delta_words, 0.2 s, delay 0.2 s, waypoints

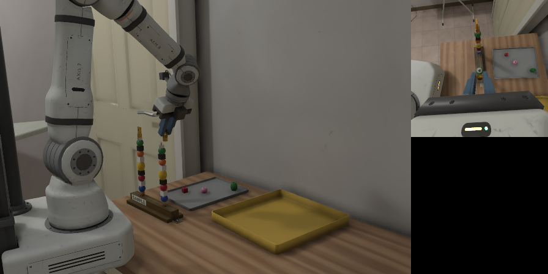R -133 328 1393, -33 86 38, 76 0 65, 16. Base. Camera 614, -1 24 97, 100 3 0

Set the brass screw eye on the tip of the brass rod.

R left 2 away 4 close 4
